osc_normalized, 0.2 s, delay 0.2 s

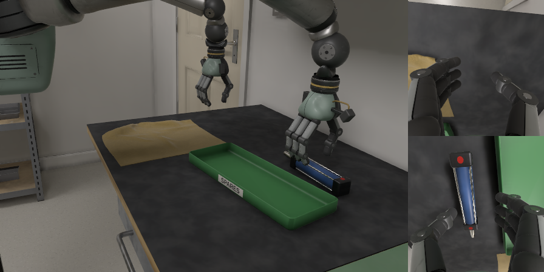R 657 -317 76, -1 2 -100, -100 0 1, 66, tips 0 -43 145, 23 41 147, 0 41 146, -23 41 147. L 661 200 73, 1 0 -100, 100 -1 1, 51, tips 0 36 145, 23 -34 146, 0 -33 147, -23 -34 146. Base. Camera 81 -917 407, 41 84 -35, 90 -43 2

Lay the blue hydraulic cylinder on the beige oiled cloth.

[0.011, -0.012, -0.001, 0.000, 0.000, 0.000, -0.04, 0.000, 0.000, 0.000, 0.000, 0.000, 0.000, 0.000, 0.000, 0.000, 0.000, 0.000, 0.000, 0.000, 0.000, 0.000, 0.000, 0.000, 0.000, 0.18, 0.000, 0.000, 0.000, 0.000, 0.000, 0.000, 0.000, 0.000, 0.000, 0.000, 0.000, 0.000, 0.000, 0.000, 0.000]
